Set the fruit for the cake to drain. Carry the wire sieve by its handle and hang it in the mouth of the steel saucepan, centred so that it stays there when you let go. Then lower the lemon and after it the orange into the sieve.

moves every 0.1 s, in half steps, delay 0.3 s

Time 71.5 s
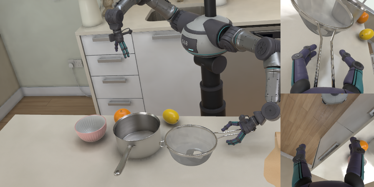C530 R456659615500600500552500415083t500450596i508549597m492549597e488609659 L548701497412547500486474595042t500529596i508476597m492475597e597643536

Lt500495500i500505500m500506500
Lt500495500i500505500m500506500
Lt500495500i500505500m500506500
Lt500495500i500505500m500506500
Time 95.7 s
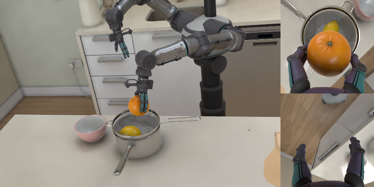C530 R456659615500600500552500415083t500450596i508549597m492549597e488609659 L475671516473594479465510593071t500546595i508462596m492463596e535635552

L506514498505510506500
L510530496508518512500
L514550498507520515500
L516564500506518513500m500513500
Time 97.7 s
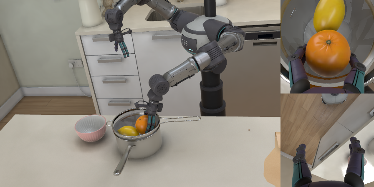C530 R455659615500600500552500415083t500450596i508549597m492549597e488609659 L478693516460591490479502598069t500542596i508461597m492462596e545642542

L511456504t500503500
L518432506i500499500e523454499
L526416509502502499500t500499500
L541412523t500499500
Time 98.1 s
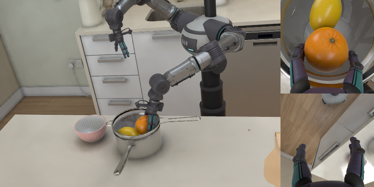C530 R455659615500600500552500415083t500450596i508549597m492549597e488609659 L479692516461591490479502598083t500550596i508451597m492451597e546641541

L555418539
L566428549
L569438552
L555452545
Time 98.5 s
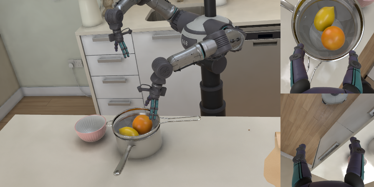C530 R455659615500600500552500415083t500450596i508549597m492549597e488609659 L486673520461592491479501598083t500550596i508450597m492450597e557627541

L539468533
L520484517
L507494505
hold
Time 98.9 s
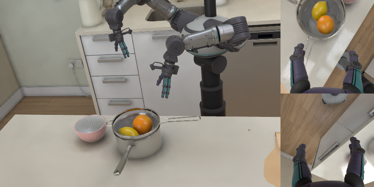C530 R456659615500600500552500415083t500450596i508549597m492549597e488609659 L497662528461592490479501598083t500550596i508450597m492450597e569621541

hold
hold
hold
hold
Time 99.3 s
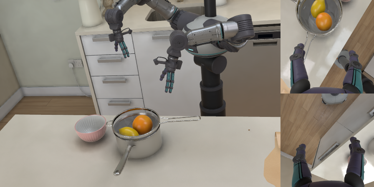C530 R455659615500600500552500415083t500450596i508549597m492549597e488609659 L500660530461592491479501598083t500550596i508450597m492450597e572620541

hold
hold
L501500502
hold
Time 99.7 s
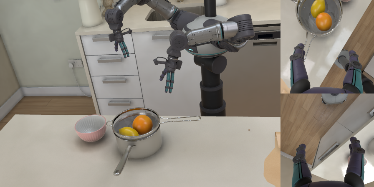C530 R455659615500600500552500415083t500450596i508549597m492549597e488609659 L500660530461592491479501598083t500550596i508450597m492450597e572620541

hold
hold
hold
hold
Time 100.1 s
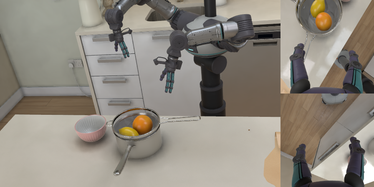C530 R455659615500600500552500415083t500450596i508549597m492549597e488609659 L500660531461592491479501598083t500550596i508450597m492450597e572620541

hold
hold
hold
hold
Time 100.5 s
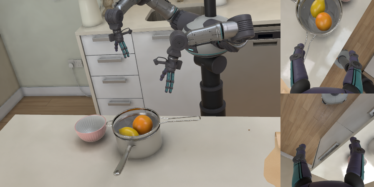C530 R455659615500600500552500415083t500450596i508549597m492549597e488609659 L500660531461592491479501598083t500550596i508450597m492450597e572620541

done
